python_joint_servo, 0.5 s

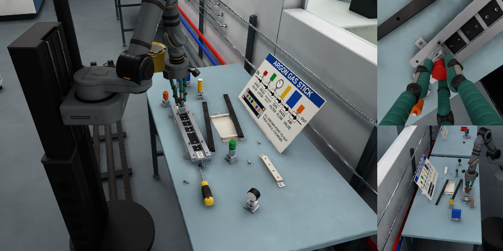R joints 6 -68 30 136 -18 14 -122, 361 227 93, 7 2 -100, 26 -97 0, 26. Torso joints 816. Base. Camera 404 -993 846, -1 81 -59, 100 1 0
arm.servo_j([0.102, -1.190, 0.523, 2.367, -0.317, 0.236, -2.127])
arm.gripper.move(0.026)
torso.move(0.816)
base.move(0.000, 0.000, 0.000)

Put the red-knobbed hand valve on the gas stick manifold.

arm.servo_j([0.063, -1.082, 0.552, 2.316, -0.079, 0.309, -2.464])
arm.gripper.move(0.000)
